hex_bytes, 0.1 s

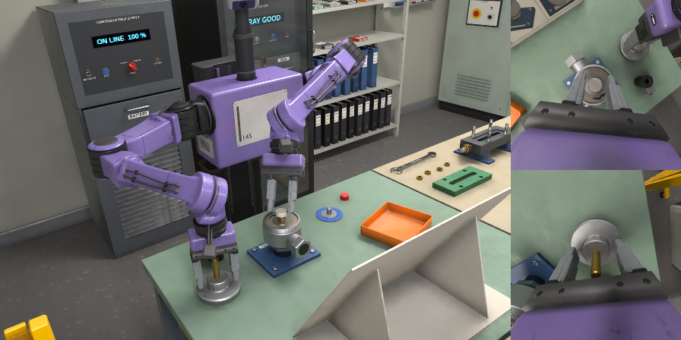R -126 627 762, 0 100 0, -97 0 -26, 68. L 24 527 875, -12 85 -52, -97 0 23, 37. Camera 666, -3 44 90, 100 7 0

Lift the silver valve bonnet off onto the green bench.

8008008008008008003DF7F8800807800800800FFF
